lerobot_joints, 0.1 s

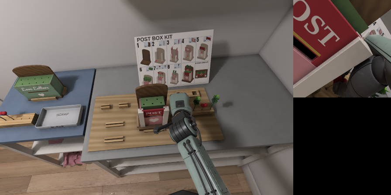R joints 0 -4 89 -39 -38 34, 607 -77 883, 25 -30 -92, 91 -24 33, 0, tips 20 41 148, 22 68 150, 8 52 86, -13 48 76. Torso joints 815. Base. Camera 283 143 1506, 56 -12 -82, -28 -96 -5
{"j1.pos": -0.4, "j2.pos": -3.5, "j3.pos": 89.2, "j4.pos": -39.0, "j5.pos": -37.9, "j6.pos": 33.8, "grip.pos": 0, "thumb_x.pos": 19.6, "thumb_y.pos": 40.6, "thumb_z.pos": 148.2, "index_x.pos": 21.7, "index_y.pos": 67.8, "index_z.pos": 150.0, "middle_x.pos": 7.7, "middle_y.pos": 52.5, "middle_z.pos": 85.7, "ring_x.pos": -13.3, "ring_y.pos": 48.4, "ring_z.pos": 76.1, "t1.pos": 814.7, "forward.pos": 0.0, "left.pos": 0.0, "turn_left.pos": 0.0}

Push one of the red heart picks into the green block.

{"j1.pos": -0.4, "j2.pos": -3.5, "j3.pos": 89.2, "j4.pos": -39.0, "j5.pos": -37.9, "j6.pos": 33.8, "grip.pos": 0, "thumb_x.pos": 20.6, "thumb_y.pos": 49.4, "thumb_z.pos": 146.4, "index_x.pos": 22.9, "index_y.pos": 58.2, "index_z.pos": 147.3, "middle_x.pos": 7.7, "middle_y.pos": 52.4, "middle_z.pos": 82.5, "ring_x.pos": -13.3, "ring_y.pos": 48.5, "ring_z.pos": 73.9, "t1.pos": 814.7, "forward.pos": 0.0, "left.pos": 0.0, "turn_left.pos": 0.0}
